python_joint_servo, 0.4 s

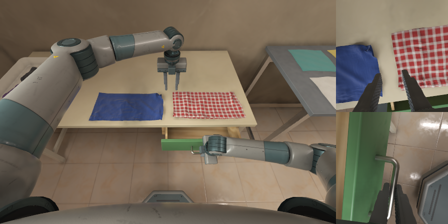R joints 35 44 -85 120 -154 78 -10, 407 -195 698, 21 0 -98, -98 -1 -21, 12. L joints 82 8 -92 71 -97 84 -117, 679 -18 941, 0 0 -100, 0 -100 0, 43. Torso joints 788. Base. Head 0 55. Camera 131 -1 1502, 57 0 -82, 0 -100 0
right.servo_j([0.609, 0.764, -1.490, 2.086, -2.686, 1.369, -0.176])
right.gripper.move(0.012)
left.servo_j([1.425, 0.143, -1.603, 1.238, -1.691, 1.471, -2.039])
left.gripper.move(0.043)
torso.move(0.788)
base.move(0.000, 0.000, 0.000)
head.move(0.001, 0.959)

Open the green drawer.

right.servo_j([0.566, 0.787, -1.501, 2.159, -2.682, 1.403, -0.137])
right.gripper.move(0.000)
left.servo_j([1.425, 0.144, -1.603, 1.243, -1.691, 1.471, -2.036])
head.move(0.004, 0.958)
